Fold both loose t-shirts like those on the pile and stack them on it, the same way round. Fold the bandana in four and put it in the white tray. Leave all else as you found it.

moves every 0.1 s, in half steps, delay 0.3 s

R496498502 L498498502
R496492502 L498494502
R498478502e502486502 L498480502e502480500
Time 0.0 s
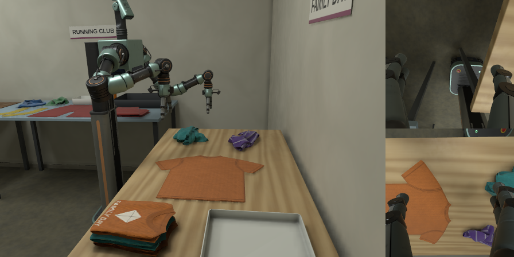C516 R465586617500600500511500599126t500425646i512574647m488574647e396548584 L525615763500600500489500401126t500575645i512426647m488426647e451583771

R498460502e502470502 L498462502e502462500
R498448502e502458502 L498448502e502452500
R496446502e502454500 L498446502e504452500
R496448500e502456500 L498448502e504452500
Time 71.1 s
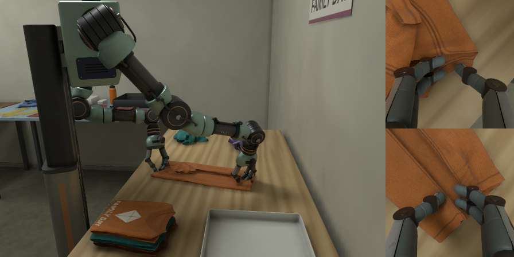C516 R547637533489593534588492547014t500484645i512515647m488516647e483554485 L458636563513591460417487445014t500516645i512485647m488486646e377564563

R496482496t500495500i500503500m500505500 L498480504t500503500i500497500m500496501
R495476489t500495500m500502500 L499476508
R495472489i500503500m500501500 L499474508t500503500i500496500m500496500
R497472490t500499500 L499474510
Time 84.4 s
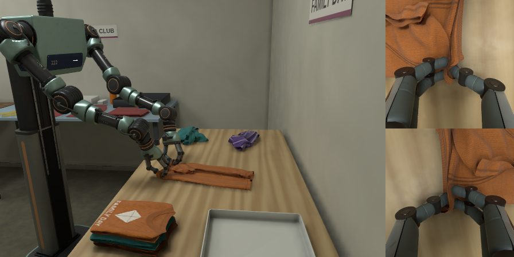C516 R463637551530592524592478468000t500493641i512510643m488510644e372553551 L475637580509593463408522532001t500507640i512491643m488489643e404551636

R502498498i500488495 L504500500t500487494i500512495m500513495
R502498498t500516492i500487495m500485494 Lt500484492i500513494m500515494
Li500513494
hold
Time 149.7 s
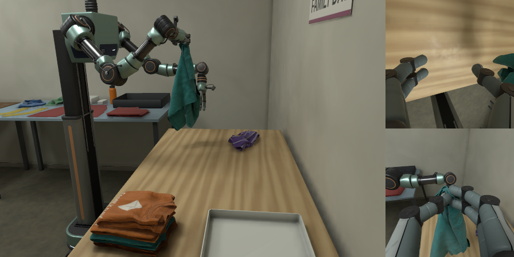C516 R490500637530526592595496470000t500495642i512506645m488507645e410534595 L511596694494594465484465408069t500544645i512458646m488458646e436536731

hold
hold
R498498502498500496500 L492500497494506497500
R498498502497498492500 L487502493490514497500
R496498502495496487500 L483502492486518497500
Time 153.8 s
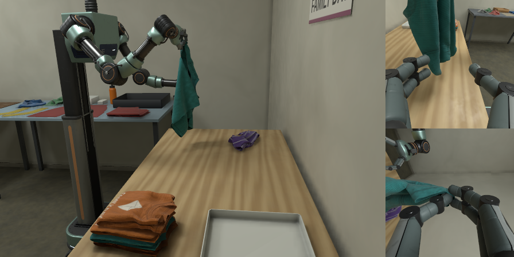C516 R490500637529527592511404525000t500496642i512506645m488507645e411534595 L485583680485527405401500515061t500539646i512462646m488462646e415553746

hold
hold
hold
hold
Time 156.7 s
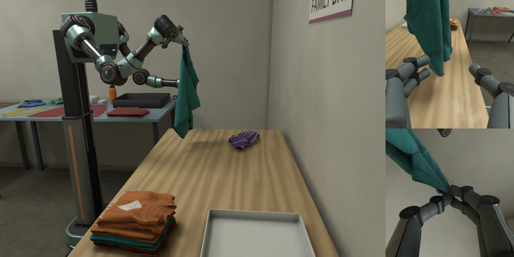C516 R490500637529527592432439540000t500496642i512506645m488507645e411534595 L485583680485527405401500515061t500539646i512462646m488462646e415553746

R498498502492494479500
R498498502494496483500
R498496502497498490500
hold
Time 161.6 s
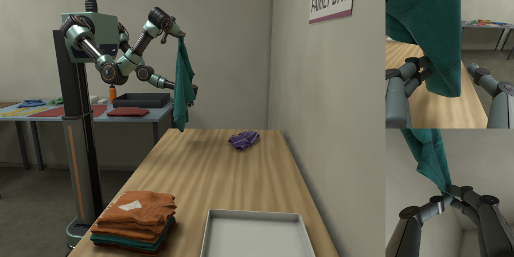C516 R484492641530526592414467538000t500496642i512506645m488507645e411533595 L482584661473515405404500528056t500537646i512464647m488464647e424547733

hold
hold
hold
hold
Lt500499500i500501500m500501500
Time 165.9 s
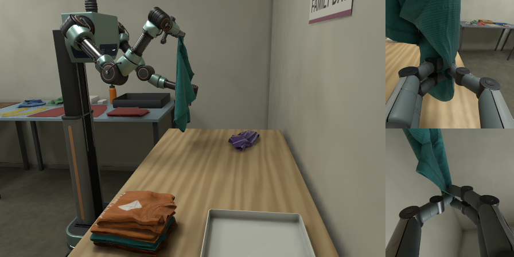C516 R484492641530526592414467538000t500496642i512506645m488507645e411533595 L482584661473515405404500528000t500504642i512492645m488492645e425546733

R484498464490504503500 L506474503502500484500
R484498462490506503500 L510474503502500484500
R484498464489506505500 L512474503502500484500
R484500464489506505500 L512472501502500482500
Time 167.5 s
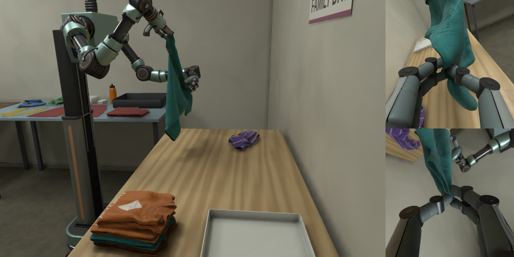C516 R473494609538556574425471560000t500496642i512506645m488507645e397520569 L494563660486530406413543526000t500504642i512492645m488492645e424547732

R477516451485508506500 L532452479503498476500
R477520453483506506500 L532452479503498476500
R477522455483506506500 L531454477502500478500
R480522460485508506500 L531456477502500478500
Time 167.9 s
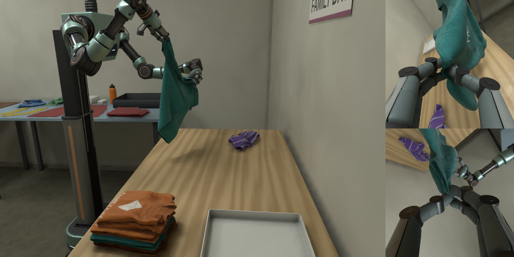C516 R469497598539565565430475567000t500496642i512506645m488507645e391516563 L501554656491533406421555527000t500504642i512492645m488492645e428543729

R480522464485508506500 L531458477500498478500
R481524468485508506500 L526462481500498478500
R481524474483508504500 L524466482502498478500
R482524482483508504500 L522472484502498478500
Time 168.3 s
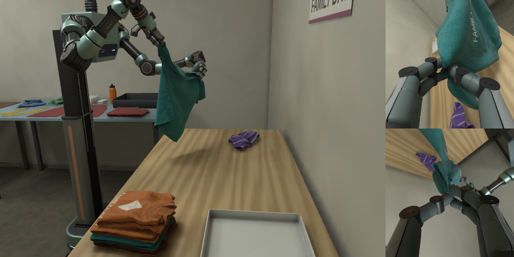C516 R465502588539573556435479573000t500496642i512506645m488507645e383513558 L508545651497536407431567528000t500504642i512492645m488493645e433537725

R483524488485508506500 L520474486502498478500
R485524492485508506500 L515480488502500482500
R484526496485508506500 L515480488502500484500
R486526497485508506500 L513484489501500486500
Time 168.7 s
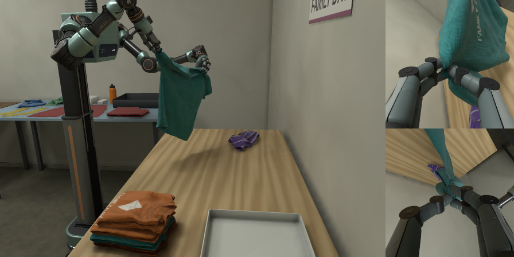C516 R462507582539580546439485578000t500496642i512506645m488507645e376510555 L513539647503537407441575528000t500504642i512492645m488493645e436533722

R486528497485508506500 L513482489500498486500
R484530496485508506500 L513482489500498486500
R484530496485508506500 L513484491501500486500
R484532498485508506500 L511484491502500484500
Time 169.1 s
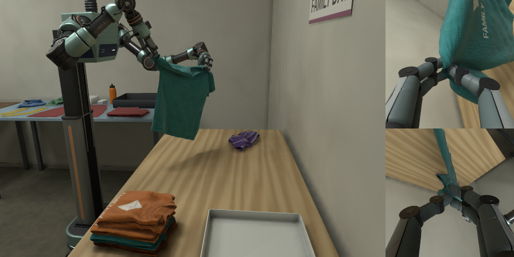C516 R460514579538586534445491583000t500496642i512506645m488507645e373510554 L518535643508538408452582530000t500504642i512492645m488493645e438530719

R486534500485508506500 L511484491502500484500
R488536499485508506500 L511488491501498486500
R488536501483508506500 L511488491501498486500
R486538500483508506500 L507488493502498484500
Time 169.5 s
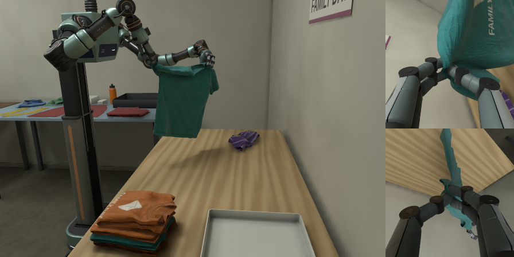C516 R457521578535591523450498587000t500496642i512506645m488507645e371511554 L521532641513538408461587530000t500504642i512492645m488493645e439527718

R486538502485506504500 L507488493502500484500m500515493
R488538503485506506500 L505492494501500486500
R488540503485508506500 L505492494500500486500
R490540503485508506500 L503496494500500486500
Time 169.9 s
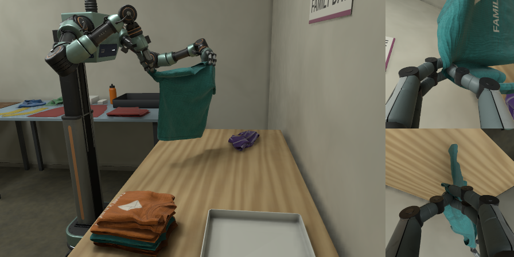C516 R456528577532594512455504589000t500496642i512506645m488507645e370516557 L524530638517537409468590531000t500504642i512492645m488493645e439526716

R490530503489506505500 L502496498501500490500
R494512503 L500496502501498494500
L498496504
hold
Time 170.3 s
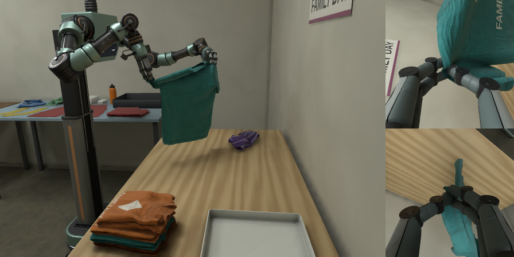C516 R453538577528596499460513591000t500496642i512506645m488507645e371524561 L525529636521536409479593532000t500504642i512492645m488493645e439525715

hold
hold
hold
hold
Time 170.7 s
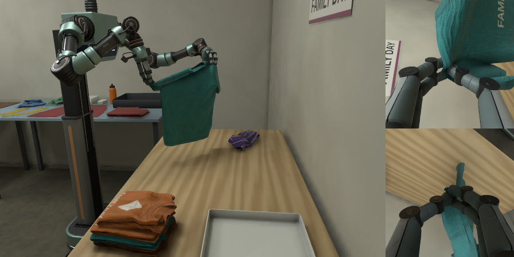C516 R453540577527596497461514591000t500496642i512506645m488507645e371526563 L526529636523536409481593532000t500504642i512492645m488493645e438526714

hold
hold
R496496502498500500500
hold
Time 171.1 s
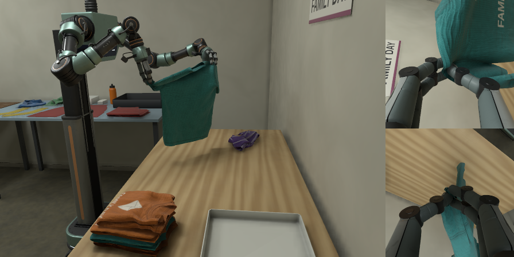C516 R453540577527596497461514591000t500496642i512506645m488507645e372526563 L526529636523536409481593532000t500504642i512492645m488493645e438526714

hold
hold
hold
hold
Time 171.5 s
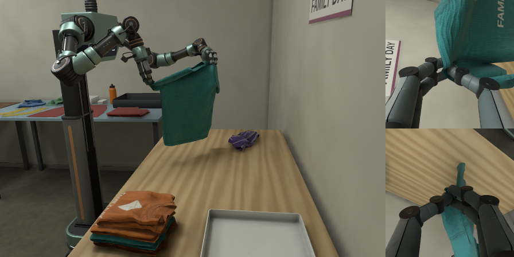C516 R453540577527596496461515591000t500496642i512506645m488507645e372526563 L526529636523536409481593532000t500504642i512492645m488493645e439526714

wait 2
B502499498
B508498493
B517495486
B525493478
B533490471
B540488465
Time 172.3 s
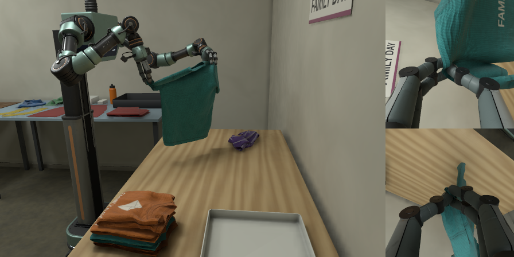C516 R453540576527596496461515591000t500496642i512506645m488507645e372526562 L526529634522536409482593532000t500504642i512492645m488493645e440526713

B547485461
B551484456
B555482452
B558481448
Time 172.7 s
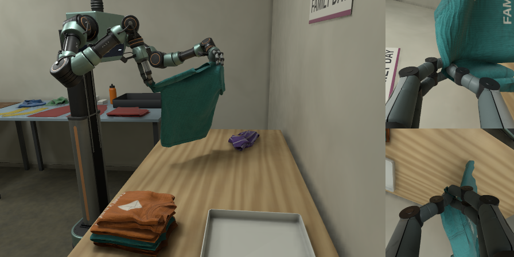C516 R455540564527596494467515593000t500496642i512506645m488507645e374527555 L532529618516536408484593533000t500504642i512492645m488493645e454525700

B560480447
B560480447
R496498504 B561480446
B560481447
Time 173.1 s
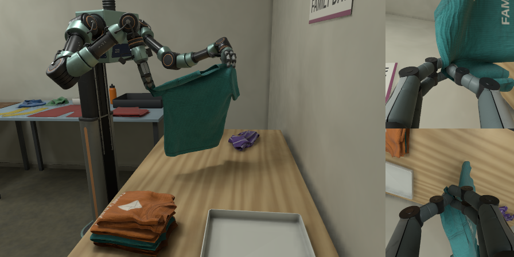C516 R458540537526596490482515597000t500496642i512506645m488507645e376526542 L542529579502536407489593535000t500504642i512492645m488493645e475526675

B557482450
B553483454
B548484458
B542487463
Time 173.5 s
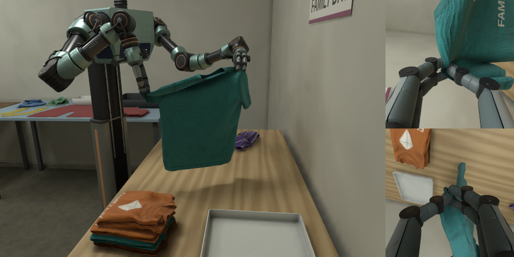C516 R457540509524596487497515599000t500496642i512506645m488507645e376526527 L546529537487536407494593537000t500504642i512493645m488493645e494526643

B535489469
B529492475
B520494483
Lm500516492 B511497490
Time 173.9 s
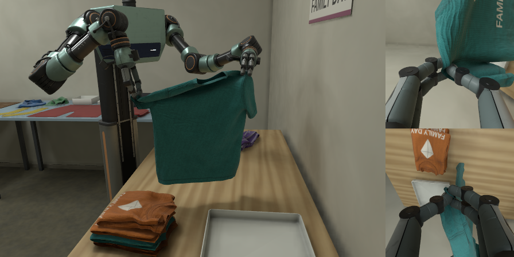C516 R453540487522596484509514599000t500496642i512506645m488507645e374526515 L545529504476536410499593537000t500504642i512493645m488493645e506526616

hold
hold
hold
hold
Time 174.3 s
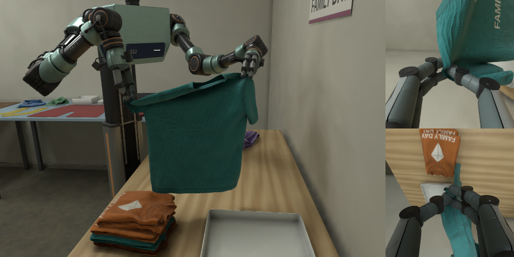C516 R450540478521596483515514598000t500496642i512506645m488507645e373526510 L543529489471536411501593537000t500504642i512493645m488493645e510526603

hold
hold
hold
hold
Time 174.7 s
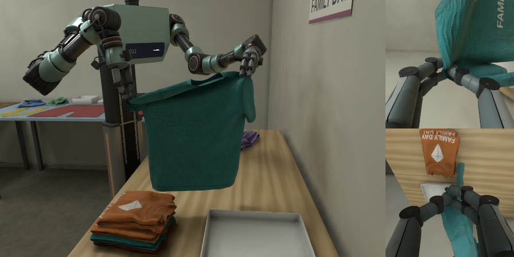C516 R449540479521596482515515598000t500496642i512506645m488507645e373526510 L542529491471536411501593537000t500504642i512493645m488493645e510526603

hold
hold
hold
hold
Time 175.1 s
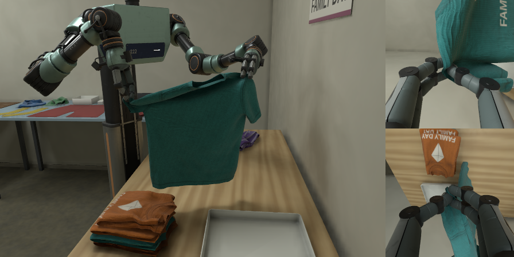C516 R449540478521596483515515598000t500496642i512506645m488507645e373526510 L542529490471536411501593537000t500504642i512493645m488493645e510526603

R500498502
hold
hold
hold
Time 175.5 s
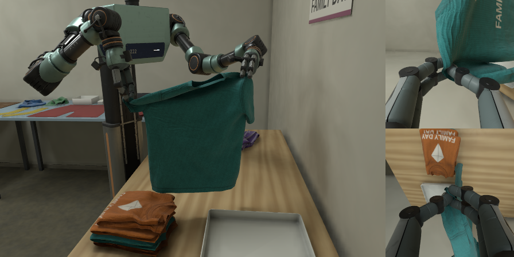C516 R449540479521596482515515598000t500496642i512506645m488507645e373526510 L542529490471536411501593537000t500504642i512493645m488493645e510526603

hold
hold
hold
hold
